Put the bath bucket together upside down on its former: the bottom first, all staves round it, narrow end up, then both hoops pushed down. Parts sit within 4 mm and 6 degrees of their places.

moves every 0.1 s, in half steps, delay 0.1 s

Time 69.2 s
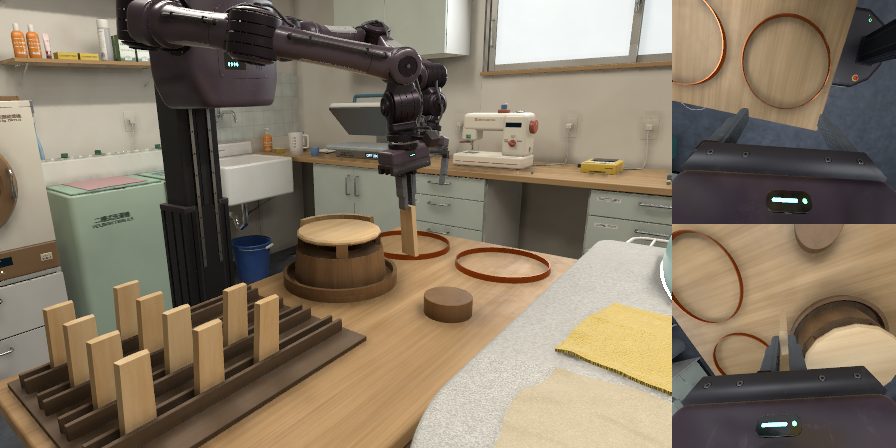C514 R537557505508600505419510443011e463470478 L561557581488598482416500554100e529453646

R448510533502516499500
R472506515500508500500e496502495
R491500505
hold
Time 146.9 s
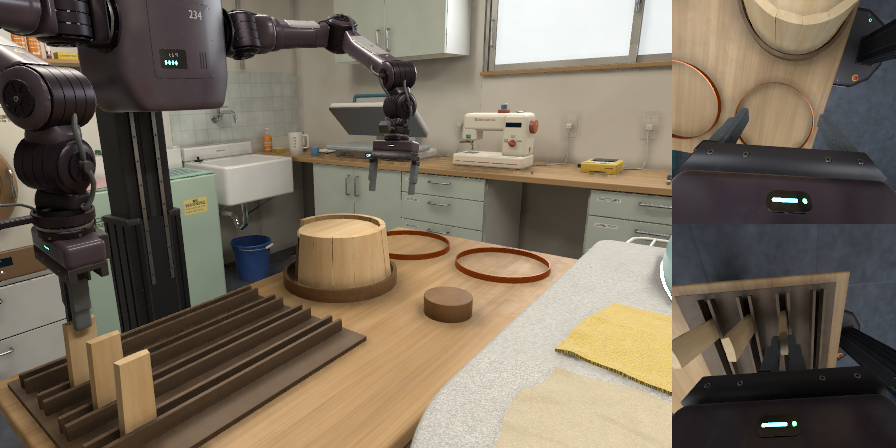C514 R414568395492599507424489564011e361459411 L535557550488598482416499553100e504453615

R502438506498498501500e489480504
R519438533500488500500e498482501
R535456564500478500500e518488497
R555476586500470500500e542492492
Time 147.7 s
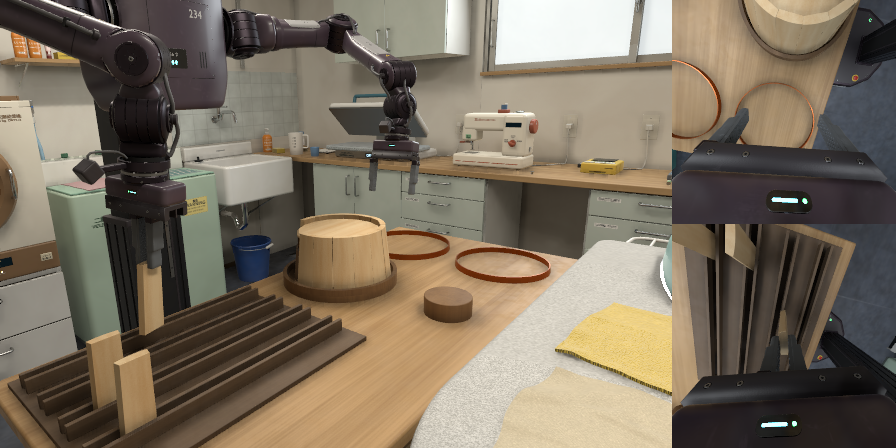C514 R430556419490599504409489539011e371454410 L535557550488598482415499553100e504452615

R567502607502462499500e608502512
R567504607502464499500e613502521
R567504607499464498500e615506531
R569504606499462498500e615510544
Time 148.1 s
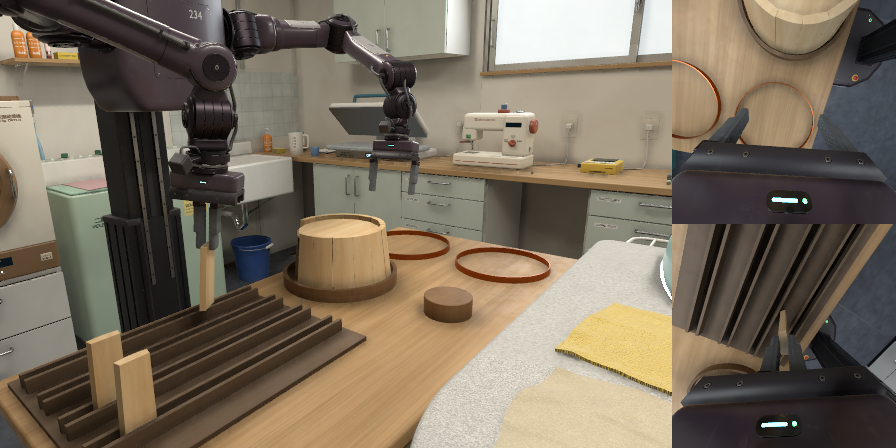C514 R447557446489599501401489508011e394455413 L535557550488598482415500553100e504453615

R569504606500462500500e614512557
R567504607502462499500e609510565
R567502607502462499500e606492579
R565502602499464498500e598488587
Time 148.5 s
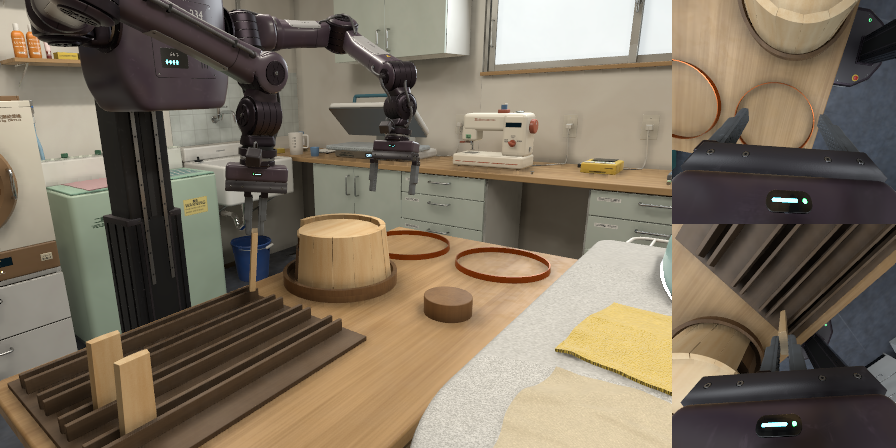C514 R463559470489599498403489479011e419457425 L535557550488598482416499553100e504453615

R559502593499468498500e581496587
R543502573502474499500e554502569
R530500551502480499500
R516500524
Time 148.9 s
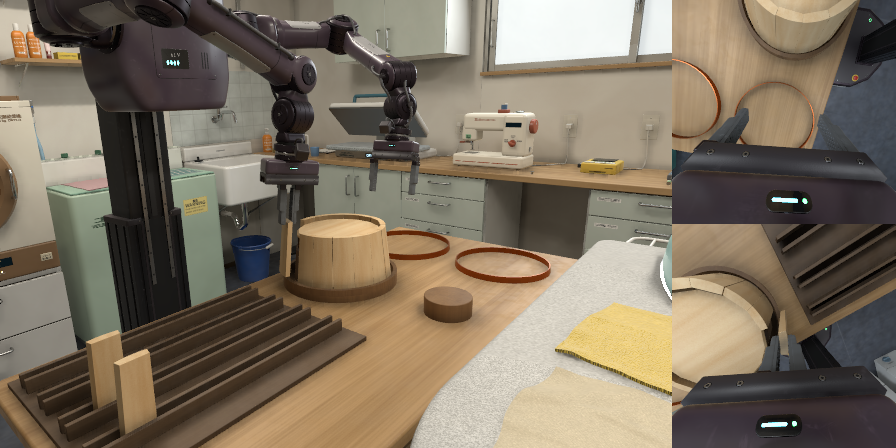C514 R475559488490599495410489457011e437455443 L535557551488598482416499553100e504453615

hold
hold
R496498500
hold
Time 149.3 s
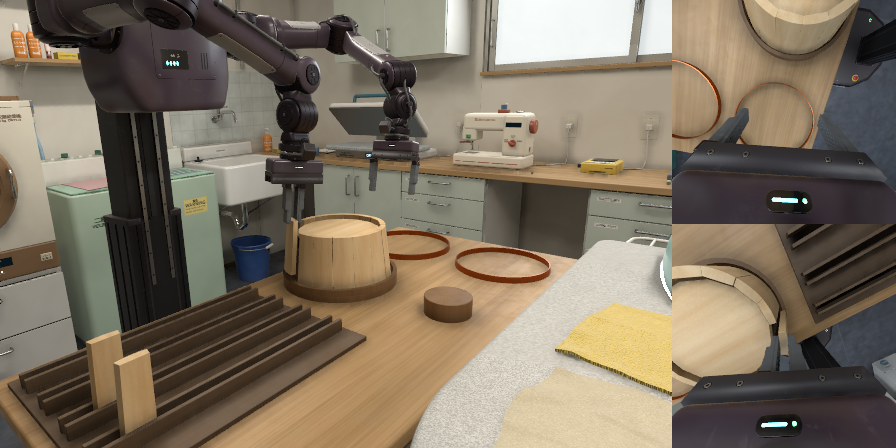C514 R477560490490599495411489455011e439456446 L535557550488598482416500554100e504453615

hold
R505504502
R512510504
R510518503
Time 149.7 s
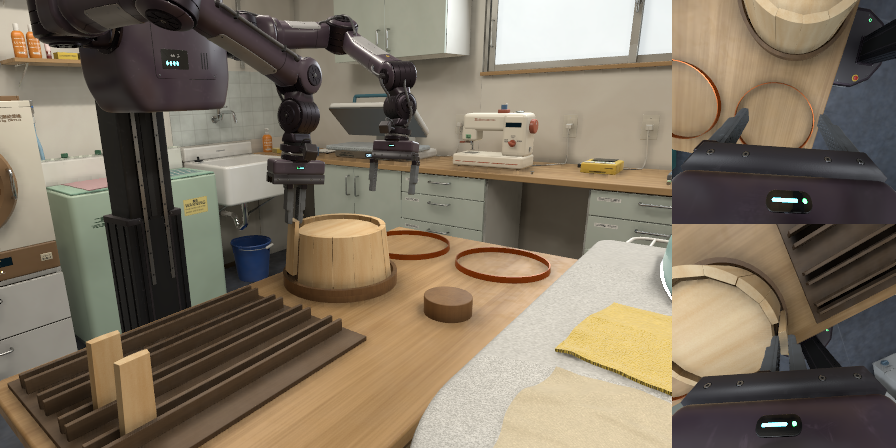C514 R478560491490599495411489455011e439456446 L535557550488598482415500553100e504453615

R504522499
R500518496
R499514496
R497510499
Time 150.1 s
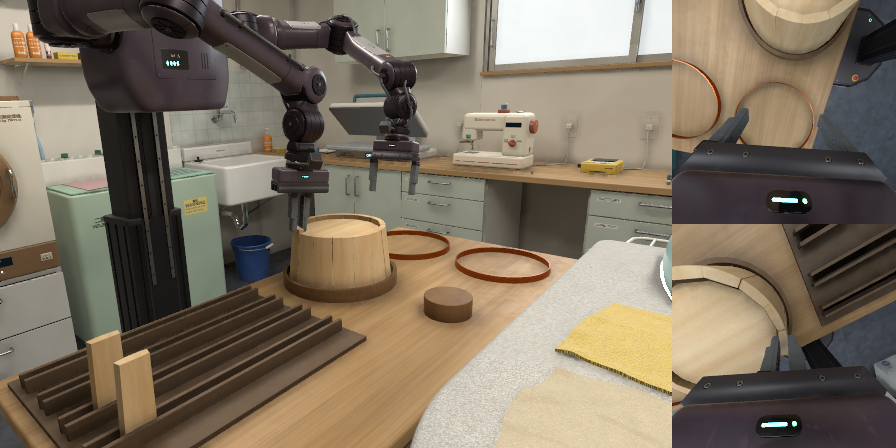C514 R480565490490599495411489455011e440459448 L535557550488598482416499553100e504453615

R498506501502500499510
R498500501502500499508
hold
hold
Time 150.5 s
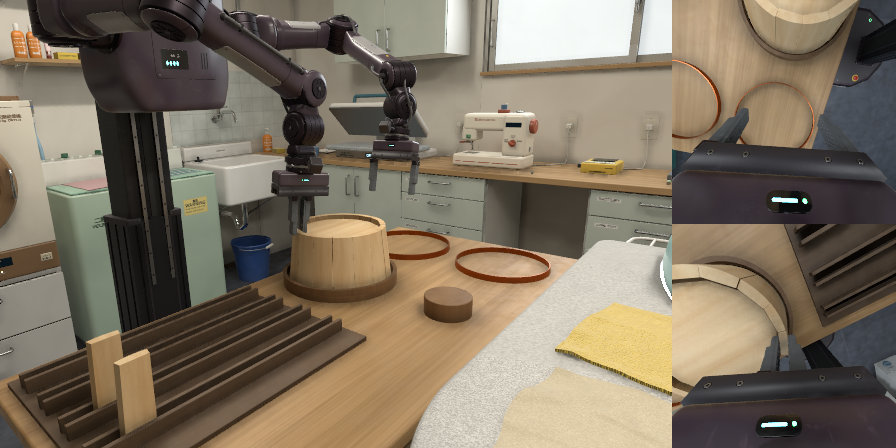C514 R480566491490599496411490455011e440460448 L535557550488598482416500553100e504453615

hold
hold
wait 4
R497500497
hold
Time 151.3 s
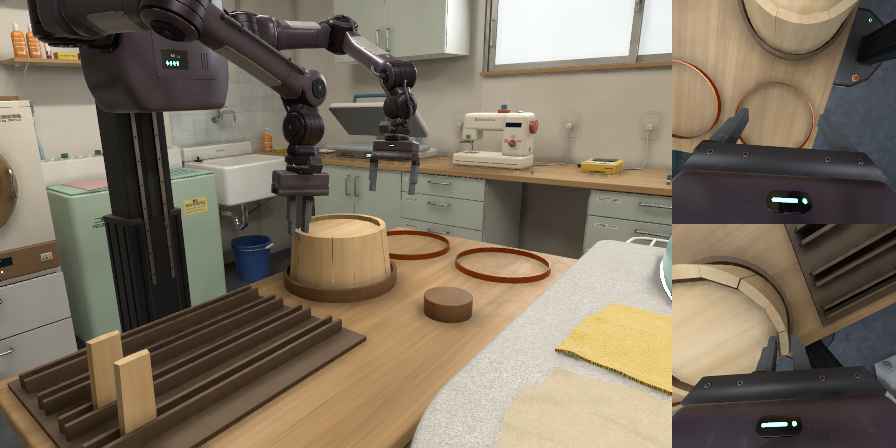C514 R480566491490599496411490455019e440460448 L535557550488598482416499553100e504453615

hold
hold
R497472497
R495450487500504500511
R475456447500516500500
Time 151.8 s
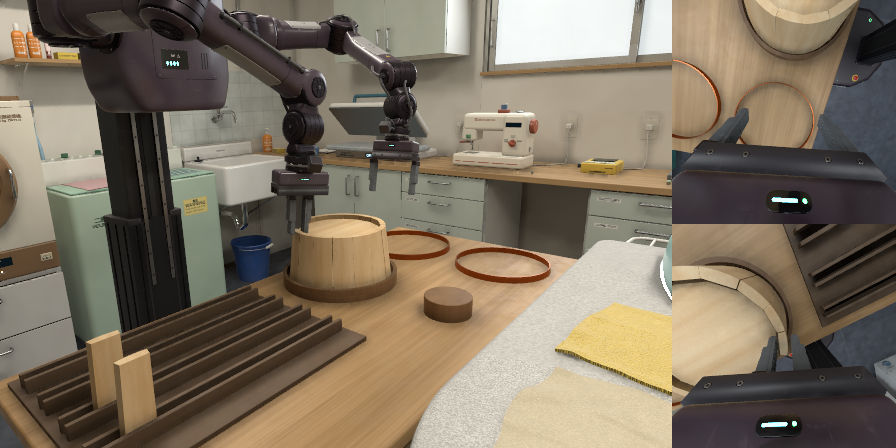C514 R480564490490599496411490455019e440459448 L535557550488598482416499553100e504453615

R453476407500528500500
R444488387500536500500
R441492381500536500500e424484424
R445494384500536500500
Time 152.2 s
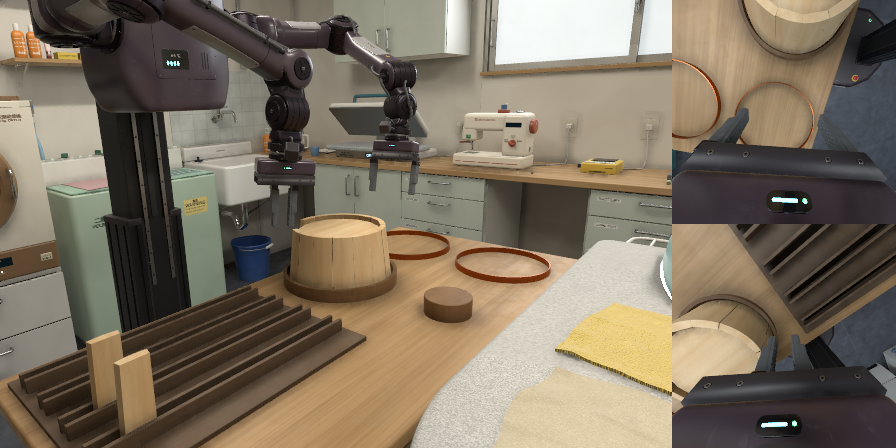C514 R474558476490599497405490469020e428455432 L535557550488598482415499553100e504453615

R444494387500536500500
R444496387498536501500
R443496385498536501500
R442500383501536502500
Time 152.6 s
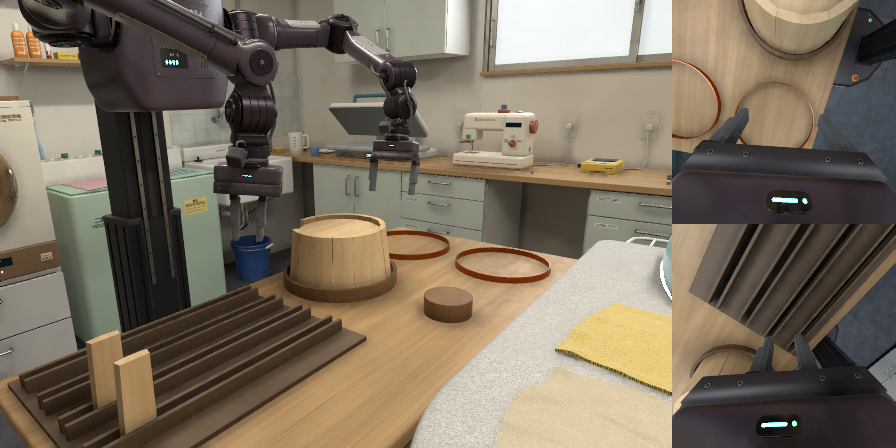C514 R461556450490600500401490497030e408452418 L535557550488598482416499553100e504453615

R442502383500536500500e429496478
R445504384500536500500
R445506384500536500500
R443508385500536500500
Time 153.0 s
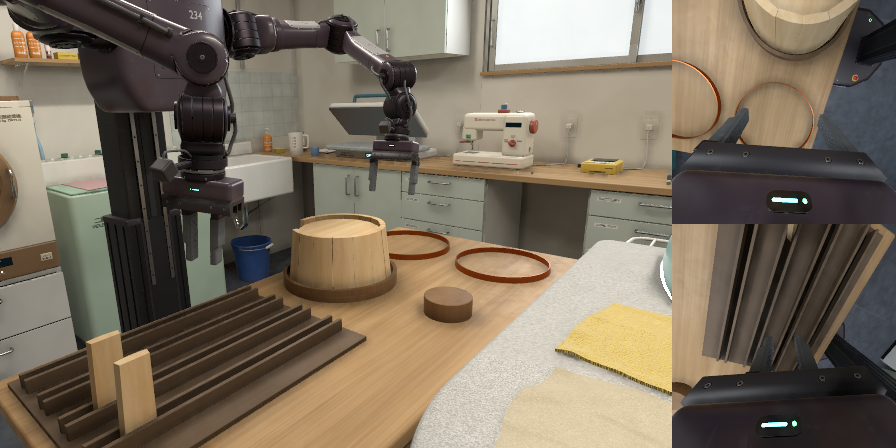C514 R448557421490599503405490528030e390452412 L535557550488598482416499553100e504453615

R445508386498536501500
R446508388498534501500e480506499
R449508395498532501500e491504499
R460506419498526501500
